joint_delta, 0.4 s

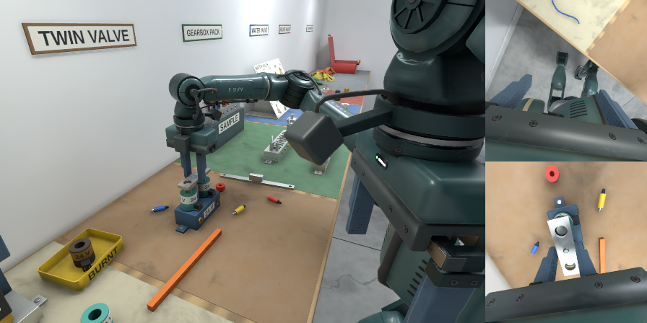R joints 123 43 -113 81 -67 95 148, 511 -273 122, 0 -1 -100, -92 39 0, 30. L joints 152 40 -98 113 -34 101 -105, 256 133 258, 0 0 -100, 0 -100 0, 110. Torso joints 250. Base. Camera 377 313 453, 2 -89 -45, -100 -3 0

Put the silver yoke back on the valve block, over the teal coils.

R493504498510495490504492 B500500500
